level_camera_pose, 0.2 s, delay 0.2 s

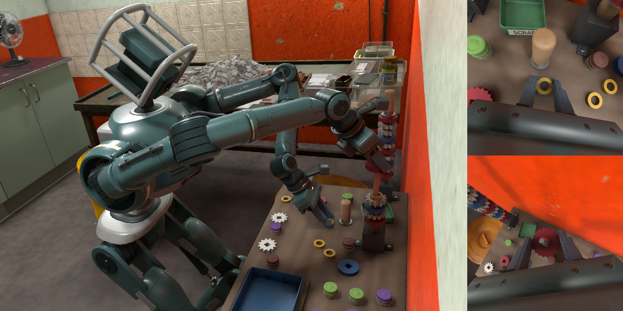R 286 482 824, 55 81 17, 29 0 -96, 49. L 191 724 933, 55 80 -22, -37 -1 -93, 29. Base. Camera 741, -5 46 89, 99 12 0
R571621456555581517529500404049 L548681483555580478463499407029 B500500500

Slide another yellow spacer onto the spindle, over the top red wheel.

R571638456555581517529500404044 L548681483555580478463499407023
